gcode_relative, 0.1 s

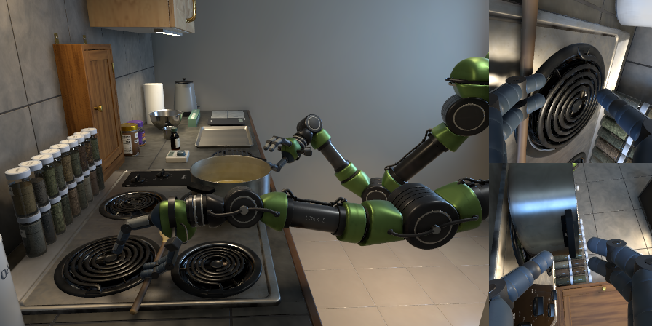R 678 -265 98, 72 69 5, -4 -4 100, 35, tips 0 -27 146, 12 26 147, -12 26 147. L 997 204 46, 72 3 -69, 69 3 72, 53, tips 0 37 146, 12 -34 147, -12 -34 146. Camera 813 777 441, -5 -94 -33, -100 5 0

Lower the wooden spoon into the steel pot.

T1 G91 G1 X0.0 Y0.0 Z0.0 A0.0 B0.0 C0.0 S35.9
T2 G91 G1 X-3.4 Y6.4 Z-0.5 A0.0 B0.0 C1.2 S56.8
T2 M100 (index) 0.0 -0.9 -0.4
